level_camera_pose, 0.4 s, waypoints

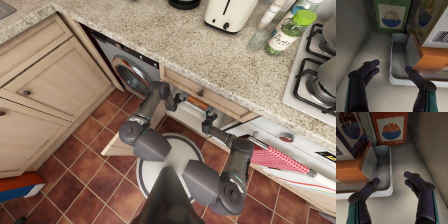R 321 769 288, 47 50 73, 84 0 -54, 40, tips 0 -26 96, 8 25 97, -8 26 97. L 105 769 429, 47 49 73, 84 0 -55, 41, tips 0 27 96, 8 -25 97, -8 -26 97. Camera 1265, 0 93 36, 100 0 0
R580692322547550573584500446040t500500500i500500500m500500500 L526692357547549573584500445041t500500500i500500500m500500500

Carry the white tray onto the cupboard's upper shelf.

R572686304549541577584501446060t500490500i500511500m500510500 L518687340550540577584501445059t500509500i500491500m500492500
